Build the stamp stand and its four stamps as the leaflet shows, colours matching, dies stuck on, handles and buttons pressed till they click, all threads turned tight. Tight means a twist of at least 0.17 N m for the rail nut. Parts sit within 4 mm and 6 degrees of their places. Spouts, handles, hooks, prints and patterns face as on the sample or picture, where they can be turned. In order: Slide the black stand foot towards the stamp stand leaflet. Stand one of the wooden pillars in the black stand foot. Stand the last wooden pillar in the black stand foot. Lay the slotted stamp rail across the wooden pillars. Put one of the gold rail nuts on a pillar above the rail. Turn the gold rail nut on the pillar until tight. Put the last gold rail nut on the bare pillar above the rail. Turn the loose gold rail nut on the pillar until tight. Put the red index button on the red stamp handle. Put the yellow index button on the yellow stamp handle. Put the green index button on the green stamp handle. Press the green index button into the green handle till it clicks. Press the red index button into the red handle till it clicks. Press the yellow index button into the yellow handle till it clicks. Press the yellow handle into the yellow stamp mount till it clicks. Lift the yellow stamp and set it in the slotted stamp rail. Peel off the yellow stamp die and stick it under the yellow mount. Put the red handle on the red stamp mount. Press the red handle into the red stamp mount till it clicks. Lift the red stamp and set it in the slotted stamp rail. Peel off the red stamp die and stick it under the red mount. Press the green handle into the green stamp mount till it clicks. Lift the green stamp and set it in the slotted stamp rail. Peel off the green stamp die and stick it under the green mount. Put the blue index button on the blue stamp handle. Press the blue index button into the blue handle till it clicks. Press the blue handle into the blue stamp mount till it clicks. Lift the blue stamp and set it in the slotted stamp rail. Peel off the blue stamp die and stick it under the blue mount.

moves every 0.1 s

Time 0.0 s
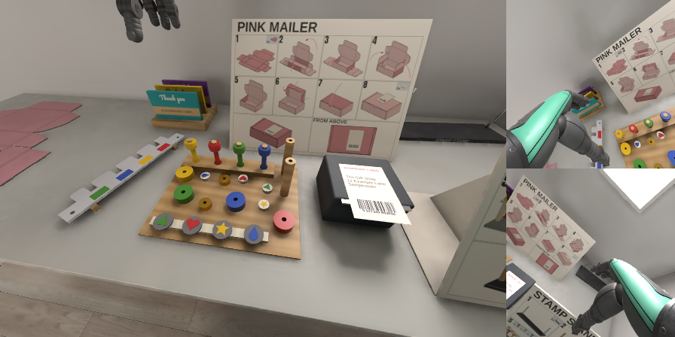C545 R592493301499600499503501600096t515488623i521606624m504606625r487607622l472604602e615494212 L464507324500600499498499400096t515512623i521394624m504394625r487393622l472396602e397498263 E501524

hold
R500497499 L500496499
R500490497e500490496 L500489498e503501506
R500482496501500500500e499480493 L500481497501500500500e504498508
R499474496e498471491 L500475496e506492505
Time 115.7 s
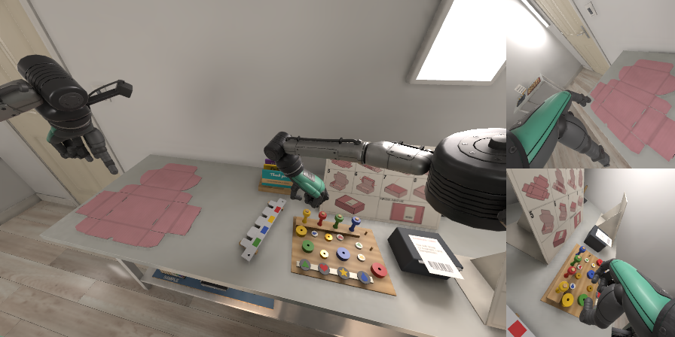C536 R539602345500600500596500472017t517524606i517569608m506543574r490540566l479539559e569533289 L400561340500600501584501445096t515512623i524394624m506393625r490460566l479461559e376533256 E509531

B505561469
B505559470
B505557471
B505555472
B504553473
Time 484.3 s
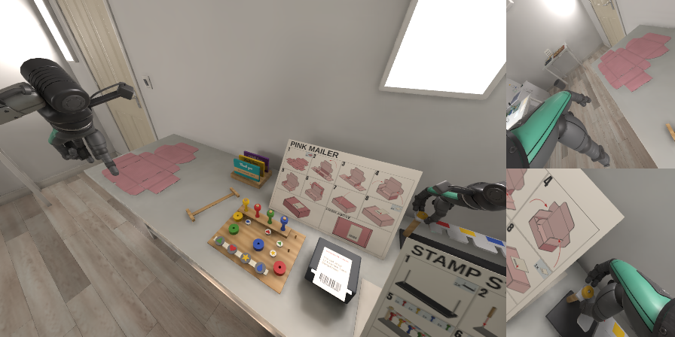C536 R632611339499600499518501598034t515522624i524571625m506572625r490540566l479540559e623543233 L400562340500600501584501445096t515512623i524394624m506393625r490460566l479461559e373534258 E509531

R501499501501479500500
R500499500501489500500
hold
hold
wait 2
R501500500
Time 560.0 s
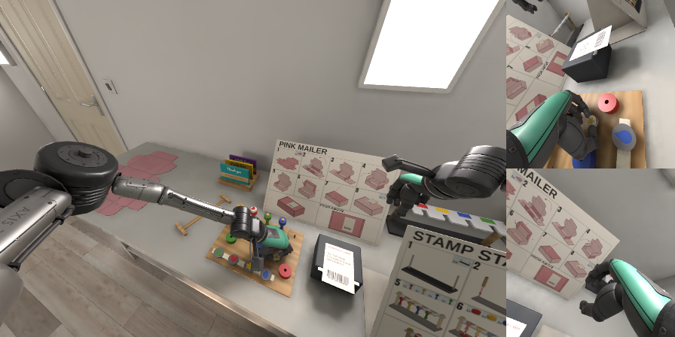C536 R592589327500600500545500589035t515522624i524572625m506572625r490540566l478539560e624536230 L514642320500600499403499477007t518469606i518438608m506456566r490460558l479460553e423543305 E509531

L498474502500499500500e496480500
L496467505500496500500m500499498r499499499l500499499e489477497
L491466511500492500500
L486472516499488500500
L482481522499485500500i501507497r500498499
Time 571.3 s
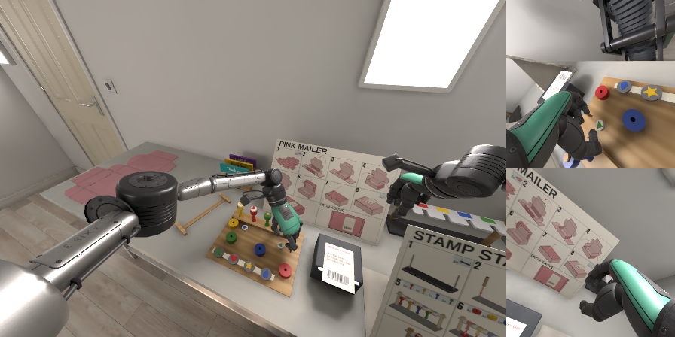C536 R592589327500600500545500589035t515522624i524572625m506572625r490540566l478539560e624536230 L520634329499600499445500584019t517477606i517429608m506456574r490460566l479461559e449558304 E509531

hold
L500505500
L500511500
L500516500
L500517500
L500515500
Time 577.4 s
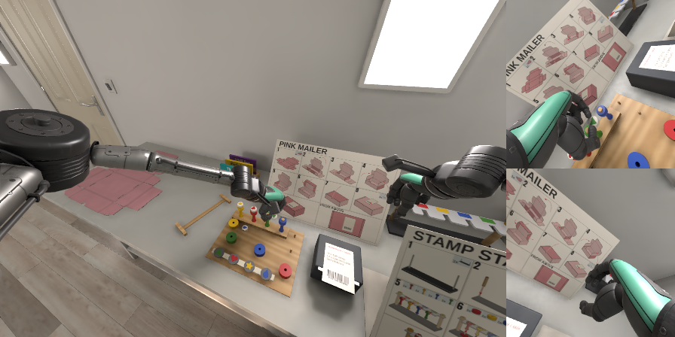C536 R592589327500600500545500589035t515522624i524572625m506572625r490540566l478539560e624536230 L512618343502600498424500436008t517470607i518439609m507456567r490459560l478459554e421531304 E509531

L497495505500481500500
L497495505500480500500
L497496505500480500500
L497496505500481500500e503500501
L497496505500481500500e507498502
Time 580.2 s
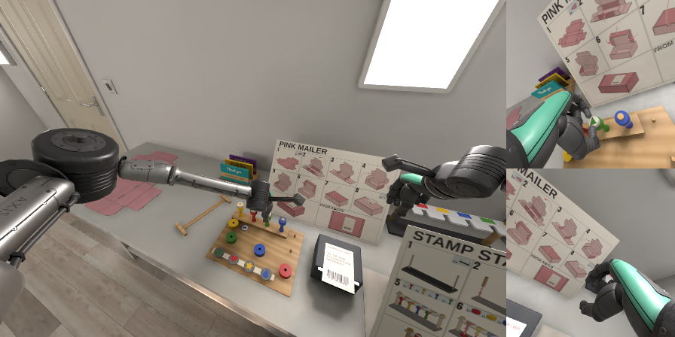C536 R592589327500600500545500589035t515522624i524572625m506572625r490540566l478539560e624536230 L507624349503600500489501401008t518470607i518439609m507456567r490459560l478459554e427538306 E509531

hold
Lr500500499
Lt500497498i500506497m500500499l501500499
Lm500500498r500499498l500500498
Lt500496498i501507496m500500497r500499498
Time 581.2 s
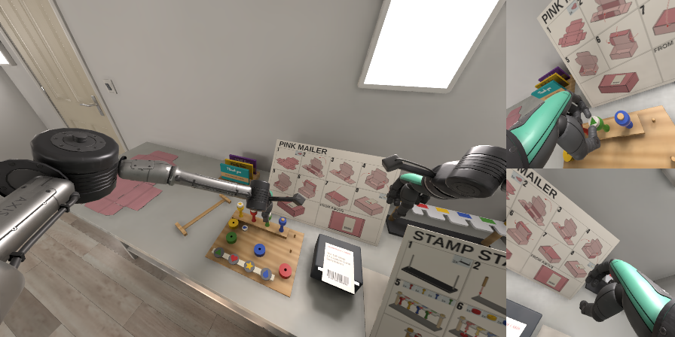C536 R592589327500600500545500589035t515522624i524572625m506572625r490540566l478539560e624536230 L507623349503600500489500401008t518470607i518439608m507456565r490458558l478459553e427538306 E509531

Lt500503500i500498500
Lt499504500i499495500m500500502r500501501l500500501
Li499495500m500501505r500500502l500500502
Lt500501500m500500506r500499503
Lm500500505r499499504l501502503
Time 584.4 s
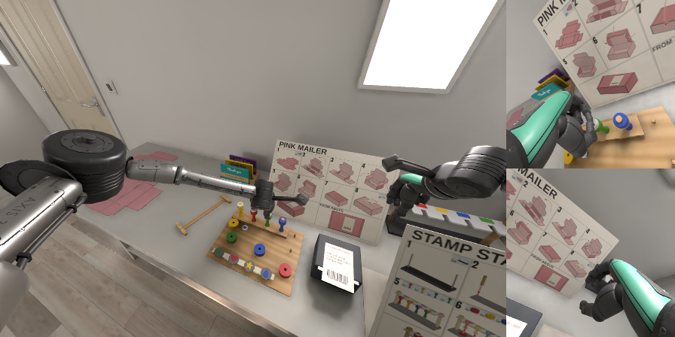C536 R592589327500600500545500589035t515522624i524572625m506572625r490540566l478539560e624536231 L509624350500600501488501401000t517460605i520450606m507456569r490459561l479460555e430539307 E509531

L498516498i506525478r500499497
Lm500500497l500499498
Lm500500497r500499498l500499498
Lr499499498
Lm500499498
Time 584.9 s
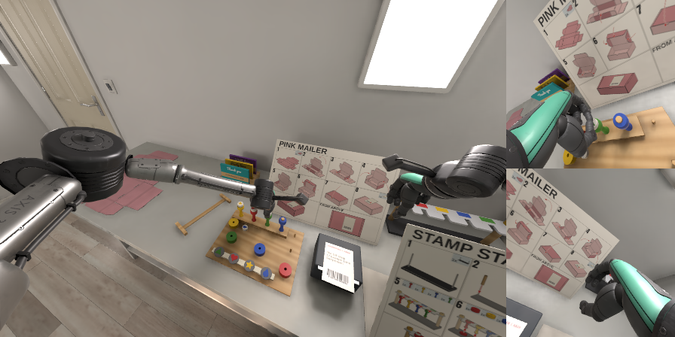C536 R592589327500600500545500589035t515522624i524572625m506572625r490540566l478539560e624536231 L509624350501600501488501401000t517459604i520449606m507456564r490457557l478458552e430538307 E509531

hold
hold
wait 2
L497511498
L497504498
L493496501
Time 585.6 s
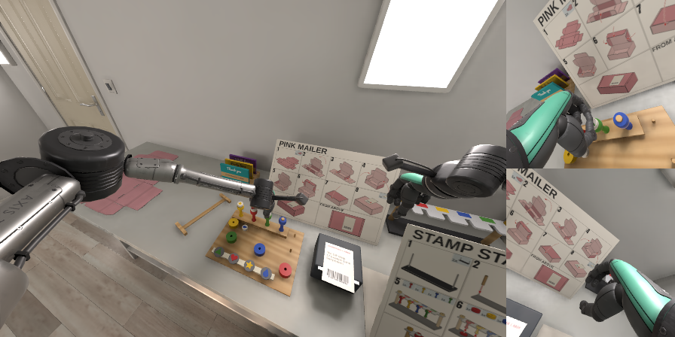C536 R592589327500600500545500589035t515522624i524572625m506572625r490540566l478539560e624536231 L508623350500600500488500401000t517458605i520449606m507455563r489457556l478458551e430538307 E509531

L487489504i507526476
L476489509t506473476
L469495512t506474477i506525477e478492494
L473504511
L485510506
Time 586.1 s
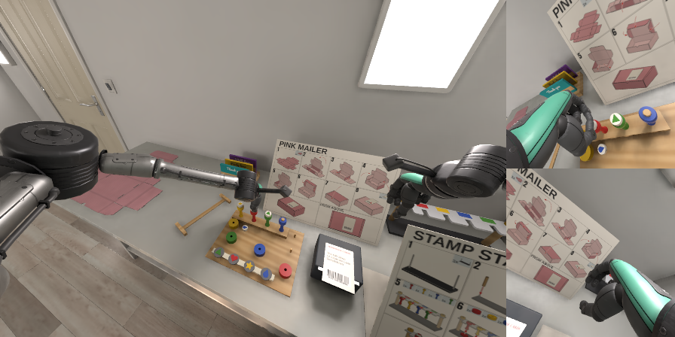C536 R592589327500600500545500589035t515522624i524572625m506572625r490540566l478539560e624536230 L497621354500600499488499401000t517458606i519449607m507455563r489457556l478458551e421535304 E509531

L495514502
L499513501t505477481i506522481m500499498r500499498l500499498
L500514499t506475478i506525478
L499517498t507473476i507526476m500500499l500500499
Lt506473476
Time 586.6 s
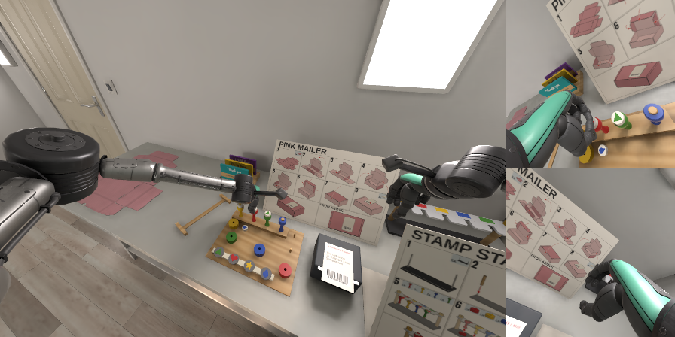C536 R592589327500600500545500589035t515522624i524572625m506572625r490540566l478539560e624536231 L496624356500600501488501401000t517458605i519449607m507454561r490456555l477457550e421538305 E509531

Lm500501501r500500501l501501501
L498517499
hold
hold
Lm500500501
L498516499
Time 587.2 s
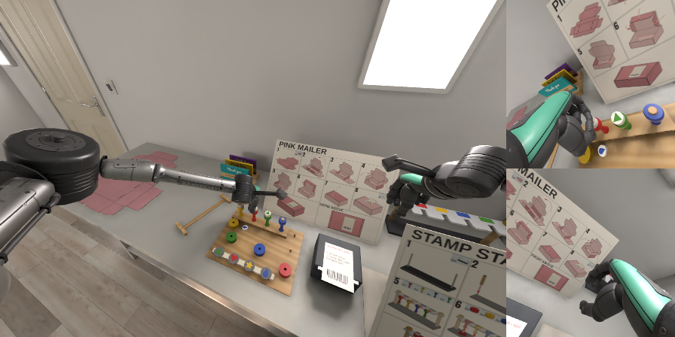C536 R592589327500600500545500589035t515522624i524572625m506572625r490540566l478539560e624536231 L496624356501600501488501401000t517458605i519448606m507455562r490457556l478458551e421538305 E509531

L498511498
L497505499
L493496501
L487489504e492489497
L477488510
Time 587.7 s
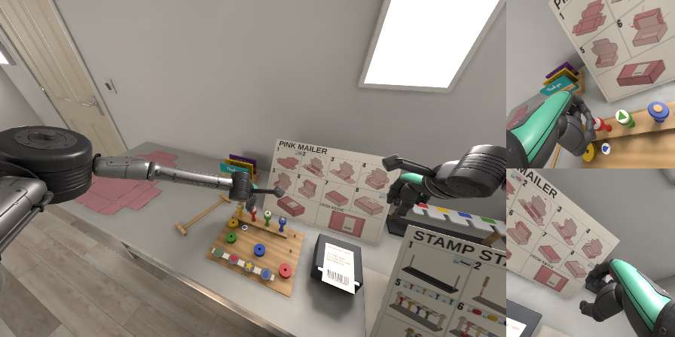C536 R591589327500600500545500589035t515522624i524572625m506572625r490540566l478539560e624536230 L493622355500600499488499401000t517457605i519448607m507455563r490457556l478458551e418535303 E509532

L469494514
L473505511
L485511507
L495513503
L499513501
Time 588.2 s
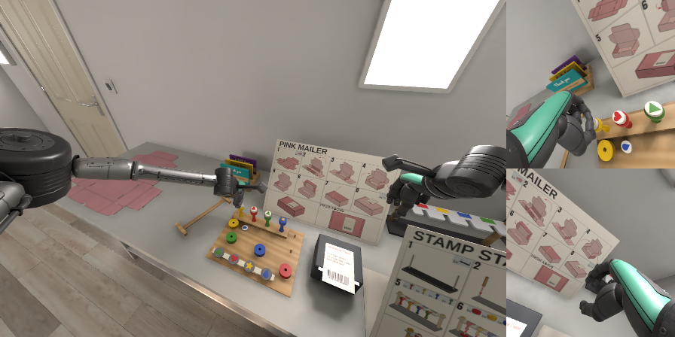C536 R592589327500600500545500589035t515522624i524572625m506572625r490540566l478539560e624536230 L483623360500600499488499401000t517457605i519448607m507455563r490457556l478458551e412536301 E509531

L500514499m500499499r500500499l500500499
L499517498
L498517498l501500500
Ll501500501
Lm500501501r500500501
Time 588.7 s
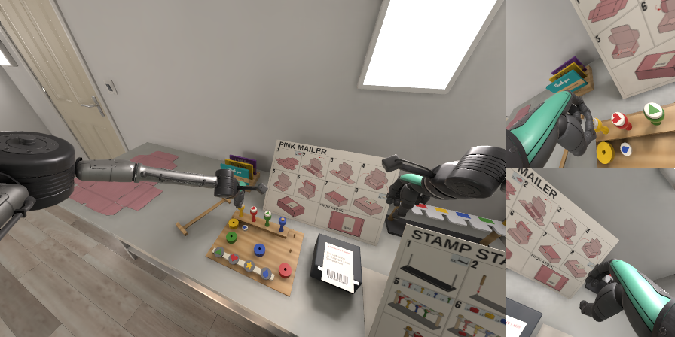C536 R592589327500600500545500589035t515522624i524572625m506572625r490540566l478539560e624536231 L484624362501600501488501401000t517457605i519448606m507454562r490457555l478458550e412537302 E509531

hold
hold
R494501504t500503500i500499500m500499500 L498510498
R486503507500499500500t501509498i500496499m500496499r500500498l500500498 L498502498e500496500
R473505511500498500500t500500501i500499500m500499500r500500501l501500500 L497486498e496488498
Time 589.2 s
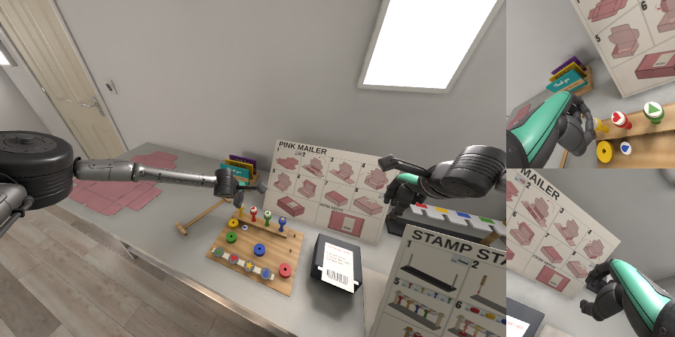C536 R589590328500600500544500590030t515525624i524570625m506570625r490540565l478539559e623536233 L483623361500600500488500401000t517457605i519448607m507455563r490457556l478458551e412536301 E509531

R462506513500497500500t500497500m500501500r500500501 L496470498t506474477e491483495
R454506514500497500500i500502501m500502501l500500501 L489461496500499500500t504484487i504517486m500500502r500501502l500501501e483481490
R450507515500497500500t500498500 L479466493t501505498i500495498m500501506r500503504l500501503e478482486
R447508516500496500500 L467477490500499500500t499522502i497477500m499501509r500502506l501503506
R447508517500496500500 L457487489500498500500t499524503i497475502m499500506l501502507
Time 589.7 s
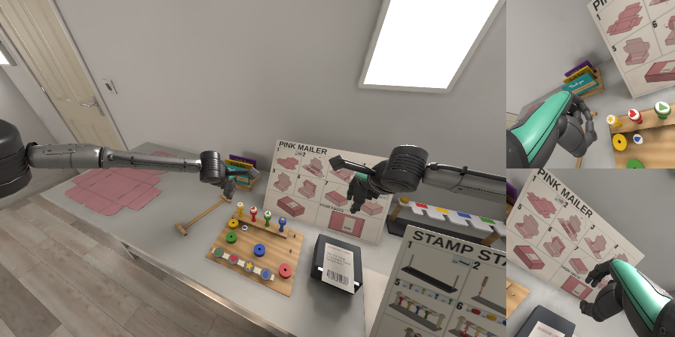C536 R566593335500600500539500592034t515522624i524571626m506571626r490540566l478539560e616536252 L475608358500600500489500401000t517463605i519441606m507456569r490459560l478460554e402528295 E509531

R448509516500496500500 L450496486t498519502i497482502m500500506r500500503
R448508516500497500500e472501539 L448498485499498500500t499509499r500500502l500500502
R448507516500497501500e469501537 L447499484r500500502l500500501
R448507516500496500500e464503536 L447499484500498500500t501501500r500500502
R448507516500496500500e463504532 L447498485500498501500r500500502
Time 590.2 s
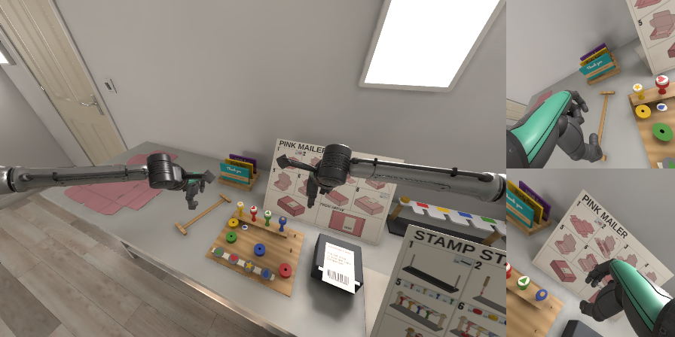C536 R538597344500600499533501594034t515522624i524571626m506571626r490540566l478539560e600536272 L448606350500600500493500400028t516483607i516423608m507456575r490459564l479461559e382532275 E509531

R449508516501496500500e461505529 L447499485499498501500
R449509516501497501500e458506527 L447499485499498500500
R449508516500497501500 L448498485500498500500
R448508516500496500500 L454499486
R448507516501496500500 L462498489500499501500
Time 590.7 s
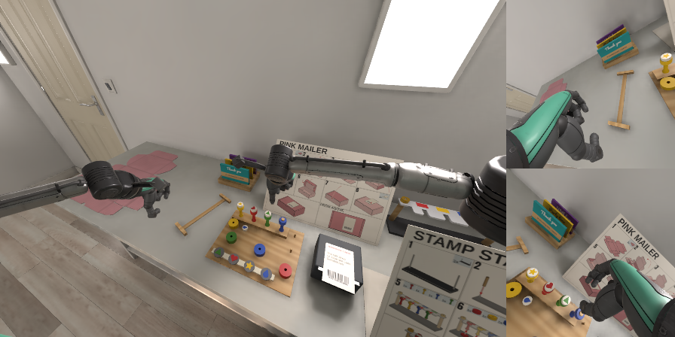C536 R511602353500600499527501596034t515522624i524571626m506571626r490540566l478539560e578540286 L422605342500600500496500400028t516483607i516423608m507456575r490459566l479461559e371540250 E509531

R449508516501496500500e451507514 L474500492499499500500
R451509516501496500500e451506510 L484500495499499500500
R458511514e455508506 L493500498
R467513511501498501500e465514502
R480517508e478520499
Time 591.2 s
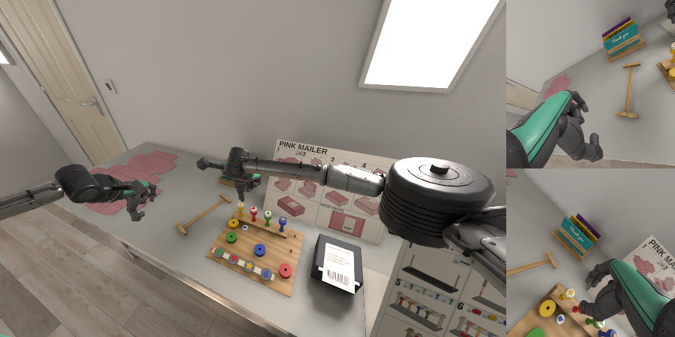C536 R488607360501600499521500598034t515522624i524571626m506571626r490540566l478539560e554545290 L414605340500600499497499400028t516483607i516423608m507456575r490459566l479461559e370542244 E509531

R491520504e488523497
R498519502e494519497
R501514501e498514497
R501507500500500500500e500509498
hold
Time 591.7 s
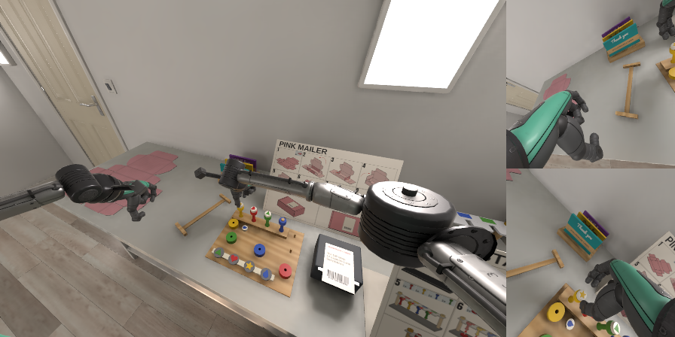C536 R485615361500600500521500598034t515522624i524571626m506571626r490540566l478539560e550554289 L414605340500600499497499400028t516483607i516423608m507456575r490459566l479461559e370542244 E509531

hold
hold
hold
R501504499
R501508498500500499500e499508498
R500512498e498512497
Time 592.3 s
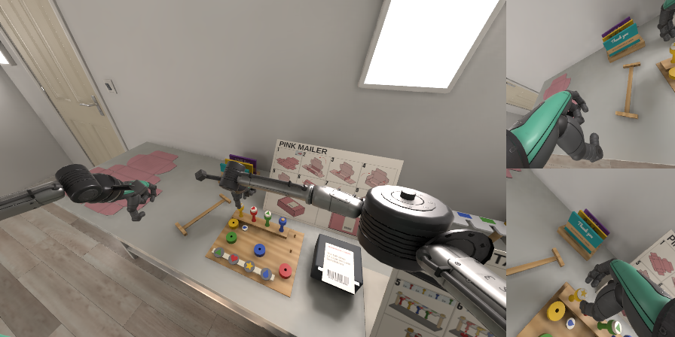C536 R485617361501600499521500598034t515522624i524571626m506571626r490540566l478539560e550555289 L414605340500600499497499400028t516483607i516423608m507456575r490459566l479461559e370542244 E509531

R500512499e498511497
R500511499e498508498
R501507500
R500504500
hold
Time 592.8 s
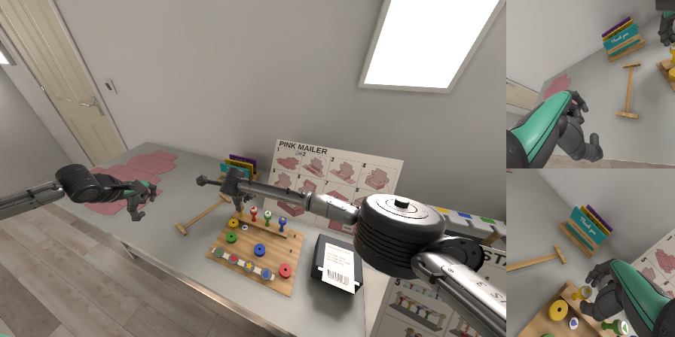C536 R485621361501600499521500598034t515522624i524571626m506571626r490540566l478539560e549558288 L414605340500600499497499400028t516483607i516423608m507456575r490459566l479461559e370542244 E509531

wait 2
Rt500505500i500494500m500495500
hold
Rt500505500i500494500m500494500
Rt500504500i500494500m500494500
Rt500504500i500494500m500494500
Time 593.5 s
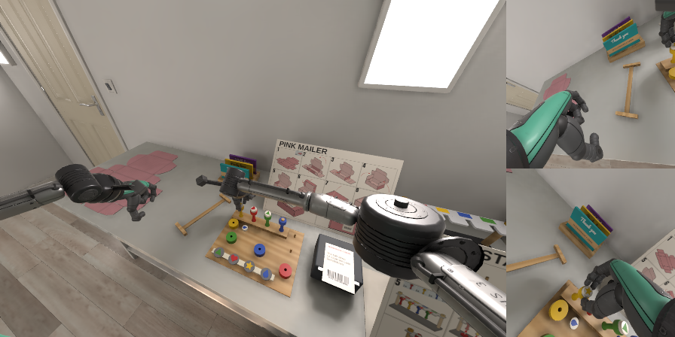C536 R485621361501600500521500598021t515528624i524564626m506564626r490540566l478539560e549559288 L414605340500600499497499400028t516483607i516423608m507456575r490459566l479461559e370542244 E509531

Rt500502500m500494500
Rt500499500i500499499m500494500
Rm500494500
Rt501510497i499494498m500497498r500500499l500500499
R500501499t501519495i498491498m500496497r500500497l501500497
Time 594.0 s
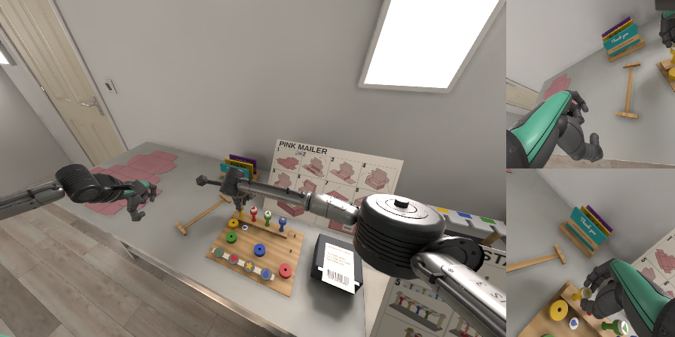C536 R485621361501600500521500598017t515527625i524561625m506558626r490540566l478539560e549558288 L414605340500600499497499400028t516483607i516423608m507456575r490459566l479461559e370542244 E509531

Rt501514497i499494499m500498498
Rt501513497i499492498m500495497r500500497l501501497
Rt501514496i499490497m500493496r500500497
Rt502516495i498489496m499492496r500500497l500500498
Rt502518494i497489496m499491496r500500497l500500498
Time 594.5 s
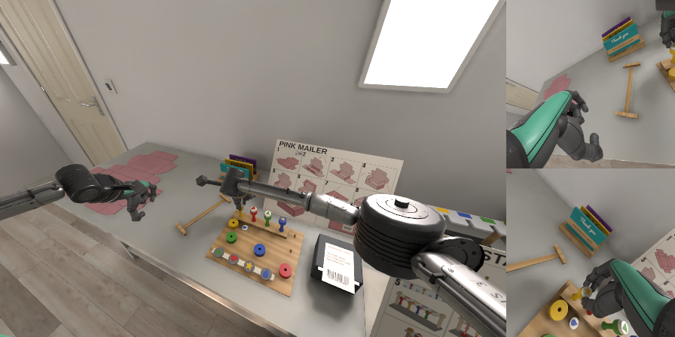C536 R485621361501600500521500598015t515530624i525560626m506559625r490540561l479540555e550558288 L414605340500600499497499400028t516483607i516423608m507456575r490459566l479461559e370542244 E509531

Rt502521493i497488496r500500497l500500498
Rm500490495l500501498
R500497500t503521493r500501498l500501498
R500491500l500501498
R498480497500498500500
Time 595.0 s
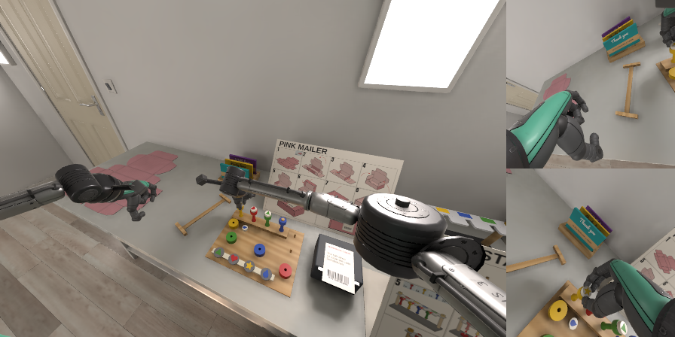C536 R485620361501600500521500598014t515531624i524560626m506559625r490541558l478541552e550558288 L414605340500600499497499400028t516483607i516423608m507456575r490459566l479461559e370542244 E509531

R494468492500495499500t503517495i498489496m500492496r499501499l500501499
R490462487500492499500t502513496i498490496m500494497
R487466483500489500500m500496498r500501499
R487474483500490500500t502516495i498488496m500495498r500501499
R490484488499493500500t502518494
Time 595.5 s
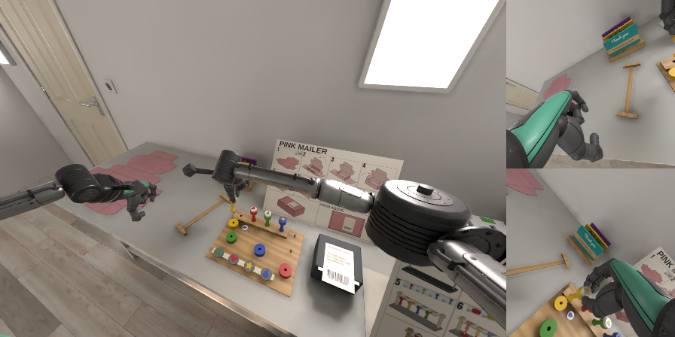C536 R480604354502600500507500600013t515531624i524560625m506557624r490542556l478542551e554552289 L414605340500600499497499400028t516483607i516423608m507456575r490459566l479461559e370542244 E509531

R494491494499496500500t502516495r500501499
R498496497t502514496i498489496m499496498
R500499499500499500500
hold
Rt503514496m500497499
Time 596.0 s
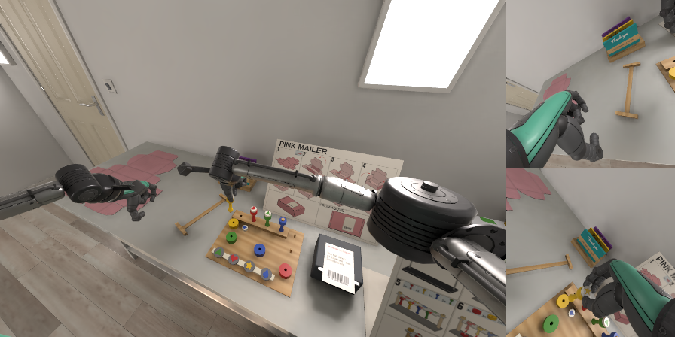C536 R478602353502600500502500600012t514531624i525560626m506557624r490543556l478542551e555551289 L414605340500600499497499400028t516483607i516423608m507456575r490459566l479461559e370542244 E509531

hold
hold
hold
R500506499501500499500e498498501
R499514499503500498500
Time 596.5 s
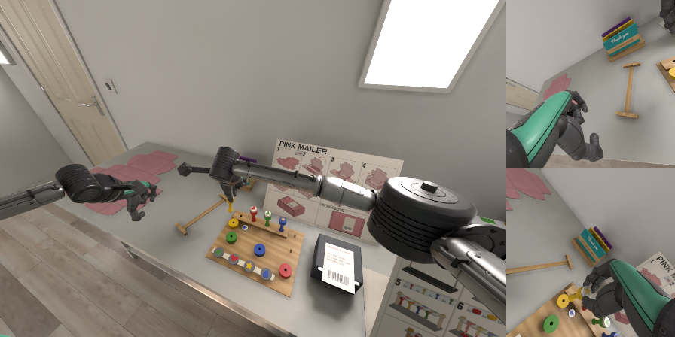C536 R478603352502600500503500600012t515531624i525560626m506557624r490543556l478542551e554551289 L414605340500600499497499400028t516483607i516423608m507456575r490459566l479461559e370542244 E509531

R499525499504500497500
R499531498505501496500
R499527498505501496500e493519495
R499517499504500497500e495517495
R500508499
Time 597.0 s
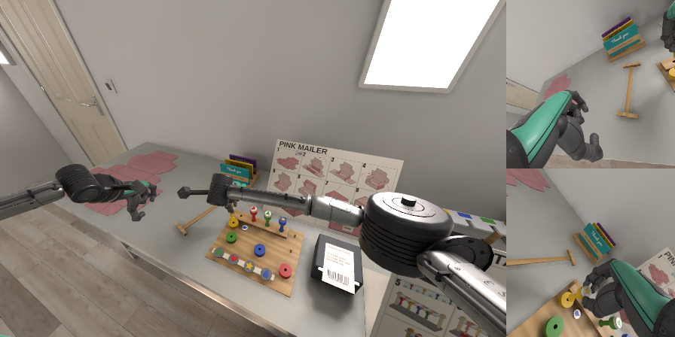C536 R478615352508599508503492600012t515531624i525560626m506557624r490543556l478542551e552558288 L414605340500600499497499400028t516483607i516423608m507456575r490459566l479461559e370542244 E509531

hold
Rt504514496i497488496m500498500
hold
hold
hold
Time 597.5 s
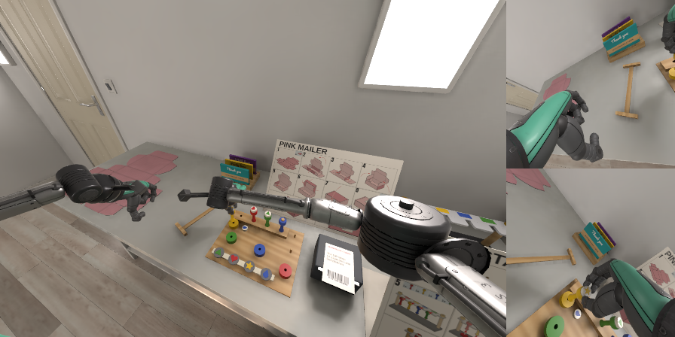C536 R478616352509599508503491600013t515531624i525560626m506557625r490543556l478542551e551559288 L414606340500600499497499400028t516483607i516423608m507456575r490459566l479461559e370542244 E509531

R500503501500500499500
R501506502
R501508502t503516495i497487495m500498499
R502508502
R501507501i497486495
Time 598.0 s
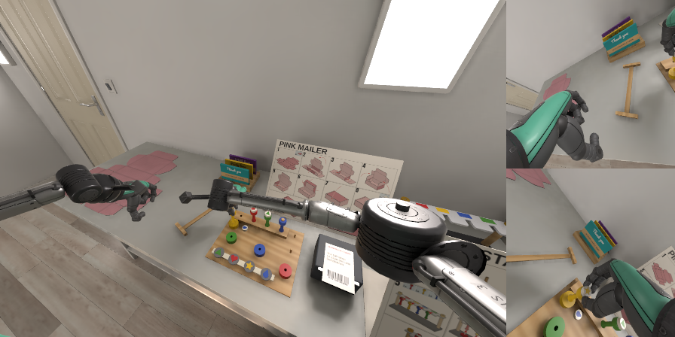C536 R479619353510599508503491600012t515531624i524560626m506557625r490543556l478542551e551560287 L414606340500600499497499400028t516483607i516423608m507456575r490459566l479461559e370542244 E509532

R501508500t504517495m500497499e498508498
R500508499t505519494i497485494m500495498
Rt505520494i497484494
hold
hold
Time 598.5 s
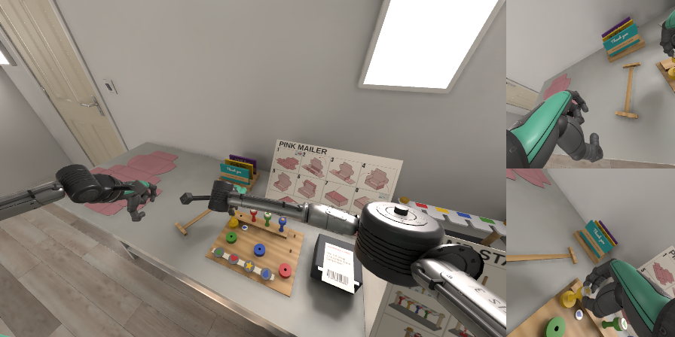C536 R479619353509599509502491600012t515531624i525560626m506557625r490543556l478542551e550562287 L414605340500600499497499400028t516483607i516423608m507456575r490459566l479461559e370542244 E509531

R501510500
R501514500
R500517499
R500517499
R501517499499501499500t503520493i497488496m500492496
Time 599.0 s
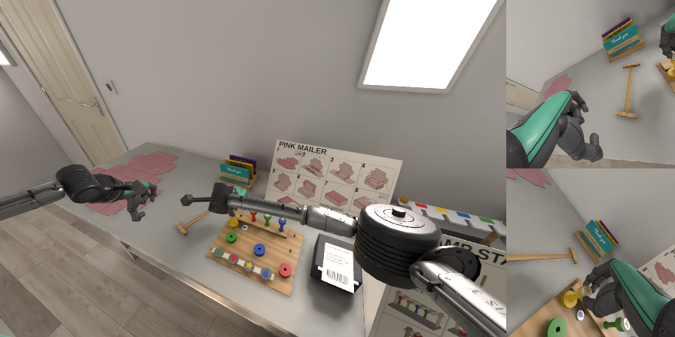C536 R478621354509599510502490599012t514532624i525560626m506557625r490543556l478542551e550563287 L414605340500600499497499400028t516483607i516423608m507456575r490459566l479461559e370542245 E509531

hold
hold
hold
R501511501
R501507501
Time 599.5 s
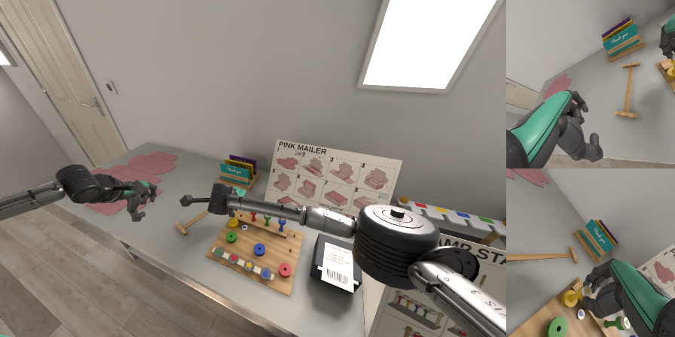C536 R478621354510599510503490599012t514532623i525560626m506557625r490543556l478542551e549563287 L414605340500600499497499400028t516483607i516423608m507456575r490459566l479461559e370542245 E509531

R500503501
R500500500
R499500500
hold
R500500499
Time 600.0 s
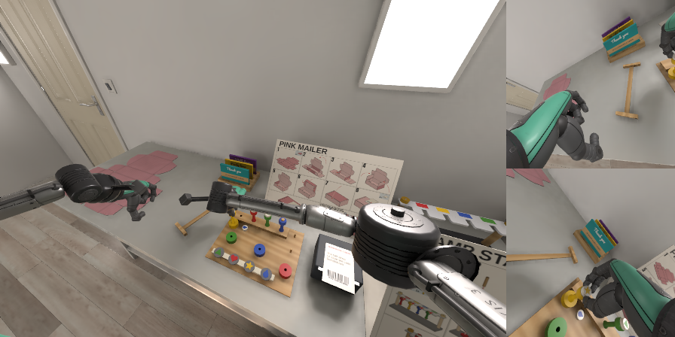C536 R478620353510599509503491600012t513532624i525560626m506557625r490543556l478542551e549562286 L414605340500600499497499400028t516483607i516423608m507456575r490459566l479461559e370542244 E509532

Rt503516495i497489496m500494496
Rt503513497i497490497m500495498
Rt502510497i498493497m500496498
Rt501504499i499498499m500499500
Rt500500499i500501500m500501500
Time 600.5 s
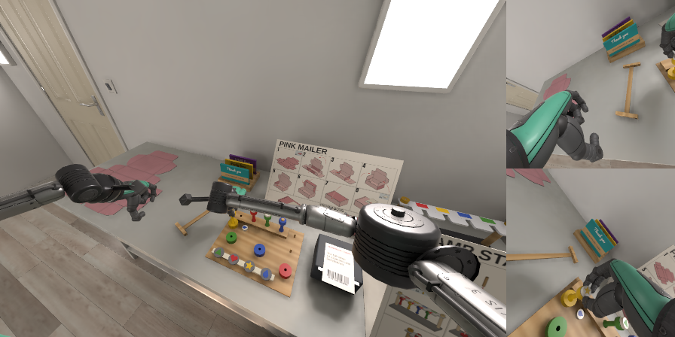C536 R478620353510599508503491600013t514531624i525561626m506557625r490543556l478542551e550562286 L414605340500600499497499400028t516483607i516423608m507456575r490459566l479461559e370542244 E509531

Rt500499499i500501500m500502500
Rt500499500i500501500m500502500
Rt500498500i500502500m500503500
Rt500495500i500507499m500507500r500499501l500499501
Rt501490500i499510499m500512500r500499502l500500503
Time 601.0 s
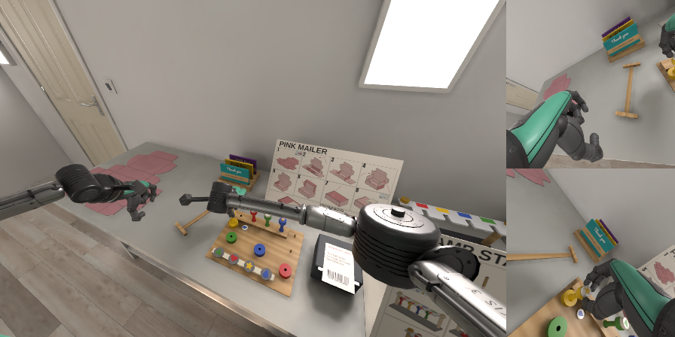C536 R478621353510599508503491600020t514528623i525565626m506562625r490543556l478542551e550562286 L414605340500600499497499400028t516483607i516423608m507456575r490459566l479461559e370542244 E509531

Rt501492501i499508500r500498506l500499504
Rt501497501m500506501r500499504l501498506
Ri499500500
Rm500501500r500498503l500500502
Rr500498503l500500502
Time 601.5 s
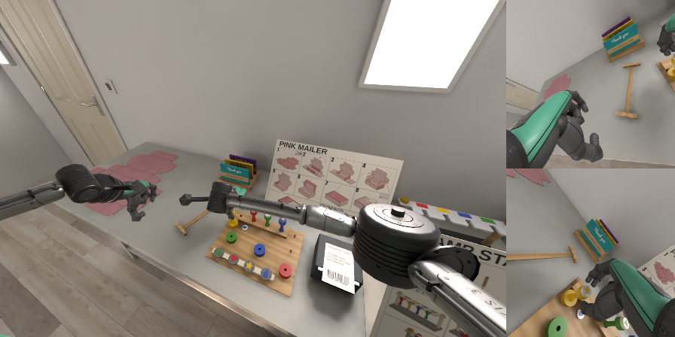C536 R478621353510599508503491600036t515521624i524572625m506572625r490540562l478540558e550562286 L414605340500600499497499400028t516483607i516423608m507456575r490459566l479461559e370542244 E509531

Rr500499503
hold
Rr500501501
R499501500r500501501l501499501
R498502499r500501501
R498502499
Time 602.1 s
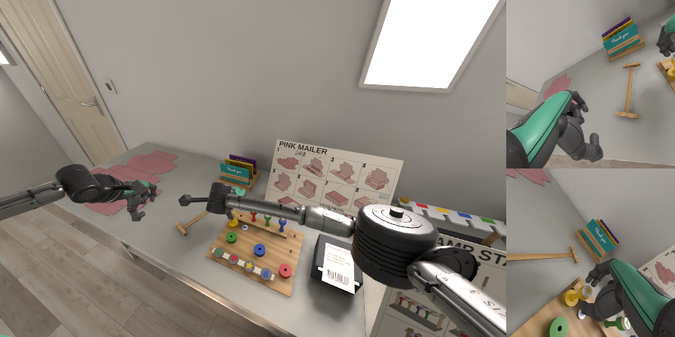C536 R478621353510599508503491600035t515521624i523572625m506572625r490540565l479539560e549563286 L414605340500600499497499400028t516483607i516423608m507456575r490459566l479461559e370542244 E509531

hold
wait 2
Rt500505500i500496500m500495500
hold
Rt500505500i500496500m500495500
Rt500505500i500496500m500495500
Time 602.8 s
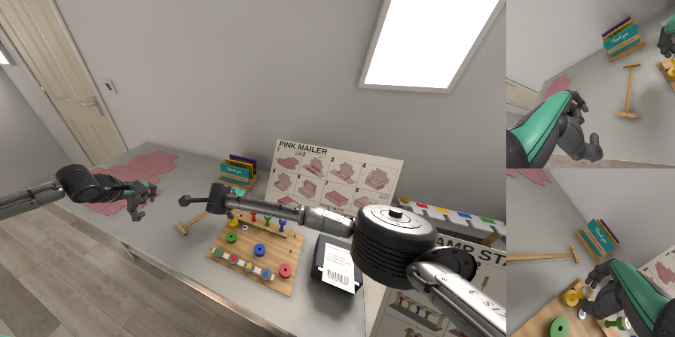C536 R478621353510599508503491600026t515526624i523568625m506567625r490540566l479539560e549563286 L414605340500600499497499400028t516483607i516423608m507456575r490459566l479461559e370542244 E509531

Rt500504500i500496500m500495500
Rt500505500i500496500m500495500
Rt500499500i500498500m500495500
Rt500501500i500499500m499500500
Rt501510497i500497499m500498498l500500499
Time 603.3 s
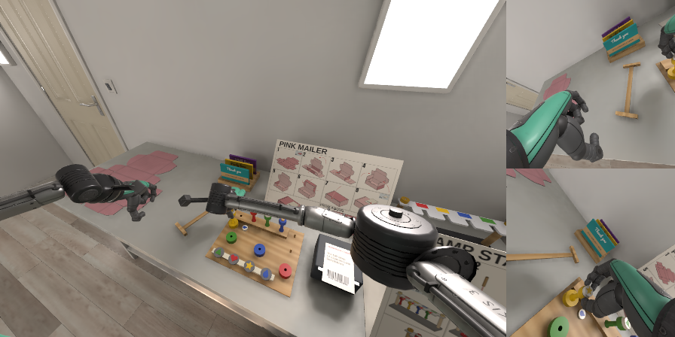C536 R478621353510599508503491600020t515528625i524565625m506561625r490540566l479539560e549563286 L414605340500600499497499400028t516483607i516423608m507456575r490459566l479461559e370542244 E509531

Rt502518494i499494498m500495497r500500497l500500497
Rt502519494i499492498m500492497
Ri498491498r500500497l501500497
Ri498490497m499491496r500500497l501501497
Rt502516495i498489497m499490496
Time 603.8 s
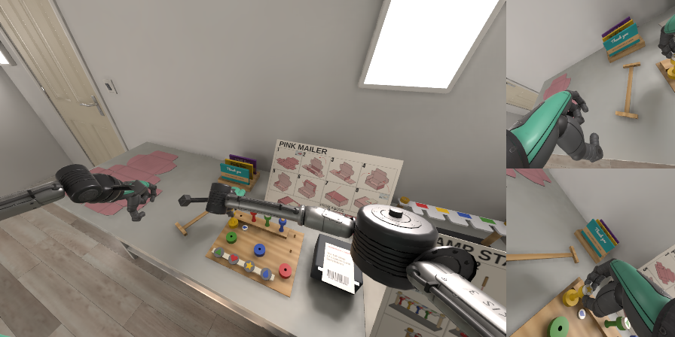C536 R478621353510599508503491600015t515533624i523565626m506561625r491540562l479539556e549563286 L414605340500600499497499400028t516483607i516423608m507456575r490459566l479461559e370542244 E509531

Rr500500497l500500498
Rt503517494r499500497l500500498
Rt503519494m500491496l500500498
Rr500501498l500501498
Ri499489496
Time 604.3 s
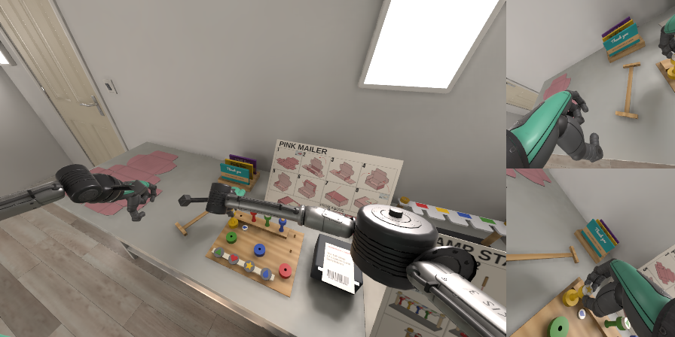C536 R478621353510599508503491600014t515533624i523564626m505560625r490541557l479540552e549563286 L414605340500600499497499400028t516483607i516423608m507456575r490459566l479461559e370542244 E509531

hold
Rr499501499l500501499
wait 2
Rt501509497i499495498m500495498
Rt500500499i500500501m500499500r501500500l500499500
Rt500499500i500501500m500501500
Rt500499500i500501500m500502500
